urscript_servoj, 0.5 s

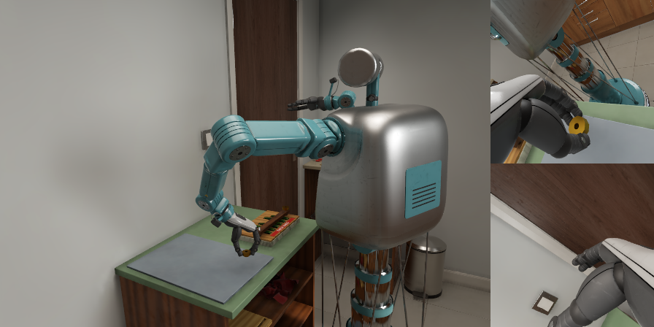R joints 50 0 -17 135 21 -95 111, 463 -28 507, 37 93 -3, 90 -37 -23, 96, tips 15 -12 123, 21 106 124, 4 106 125. L joints 40 104 -84 113 129 -56 -124, 162 427 78, 0 0 -100, 26 96 0, 22, tips 15 -28 124, 24 -65 125, 6 -64 125. Torso joints 418. Base. Camera -719 957 615, 83 -51 -23, -53 -85 -4
servoj([0.8712, 0.0063, -0.2987, 2.3532, 0.3729, -1.6607, 1.9445]) # right
rq_move(0) # right
set_thumb([0.015, -0.012, 0.123]) # right
set_index([0.021, 0.106, 0.124]) # right
set_middle([0.004, 0.106, 0.125]) # right
servoj([0.7059, 1.8213, -1.4651, 1.9766, 2.2481, -0.9762, -2.1568]) # left
rq_move(196) # left
set_thumb([0.015, -0.028, 0.124]) # left
set_index([0.024, -0.065, 0.125]) # left
set_middle([0.006, -0.064, 0.125]) # left
set_torso([0.418])
set_base([0.000, 0.000, 0.0000])

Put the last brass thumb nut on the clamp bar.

servoj([0.8731, 0.0061, -0.2979, 2.3524, 0.3738, -1.6621, 1.9445]) # right
servoj([0.7688, 1.8672, -1.4750, 2.1113, 2.2905, -0.7480, -1.8020]) # left
rq_move(235) # left
set_thumb([0.016, -0.039, 0.122]) # left
set_index([0.023, -0.061, 0.124]) # left
set_middle([0.006, -0.058, 0.123]) # left
set_base([0.000, 0.000, 0.0001])
